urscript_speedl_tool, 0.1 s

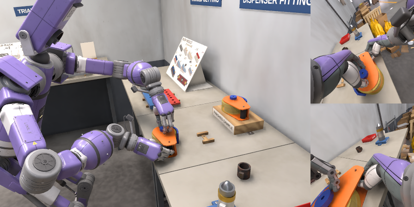R 7 566 784, 67 55 50, 60 0 -80, 8, tips 15 30 124, 15 62 125, 7 45 62, -10 43 56. L -9 516 873, 0 100 1, -49 -1 87, 35, tips 15 -22 124, 24 -72 126, 6 -72 125, -10 -40 63. Camera 1390, -3 42 91, 100 8 0

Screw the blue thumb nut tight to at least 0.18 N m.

speedl(in_tool([0.000, 0.000, 0.000, 0.00, 0.00, 0.00]), a=5) # right
rq_move(255) # right
set_thumb([0.000, 0.000, 0.000]) # right
set_index([0.000, 0.000, 0.000]) # right
set_middle([0.000, 0.000, 0.000]) # right
set_ring([0.000, 0.000, 0.000]) # right
speedl(in_tool([0.000, 0.000, 0.000, -0.02, 0.00, -1.94]), a=5) # left
rq_move(162) # left
set_thumb([0.000, 0.000, 0.000]) # left
set_index([0.000, 0.000, 0.000]) # left
set_middle([0.000, 0.000, 0.000]) # left
set_ring([0.000, 0.000, 0.000]) # left
